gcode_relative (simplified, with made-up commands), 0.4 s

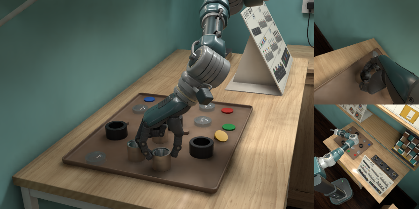R 554 -427 43, 0 0 -100, 62 -78 0, 40, tips 15 18 125, 23 74 125, 6 73 126, -10 40 66, -21 39 60. Base. Camera 1167 64 494, -71 -58 -39, -62 78 -3

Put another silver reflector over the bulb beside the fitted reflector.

G91 G1 X0.0 Y0.0 Z0.0 A0.0 B0.0 C0.0 S22.2
M100 (thumb) 0.6 9.5 -2.2
M100 (index) -0.4 -4.4 -0.8
M100 (middle) 0.0 -4.2 -1.5
M100 (ring) 0.0 0.0 -2.0
M100 (little) 0.6 0.1 -1.5
